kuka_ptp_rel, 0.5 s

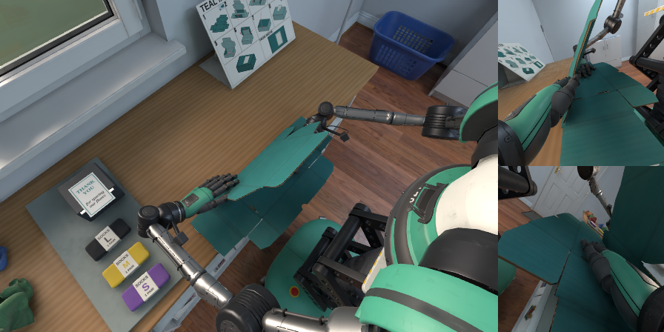R joints 14 38 -31 86 101 -62 -90, 390 -119 730, 3 38 -92, 5 92 38, 30, tips 56 104 74, 27 144 96, 4 154 101, -17 144 97, -40 123 85. L joints 41 25 -27 50 95 -98 -78, 448 171 790, -41 -34 -84, -10 94 -33, 28, tips 53 -104 75, 25 -142 99, 4 -153 102, -17 -145 97, -40 -123 85. Torso joints 283. Base. Camera 248 317 1545, 27 -37 -89, -77 -64 3

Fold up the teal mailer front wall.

R: GRIP(14.9)
R: SET_middle({middle_x -0.3, middle_y -1.5, middle_z 1.0})
R: SET_ring({ring_x -0.1, ring_y -0.7, ring_z 1.2})
L: PTP_REL {A1 0.78, A2 2.06, A3 0.95, A4 5.12, A5 -0.10, A6 7.98, A7 -4.08}
L: GRIP(24.8)
L: SET_thumb({thumb_x 1.6, thumb_y 0.2, thumb_z 0.1})
L: SET_index({index_x 1.2, index_y -1.3, index_z -1.5})
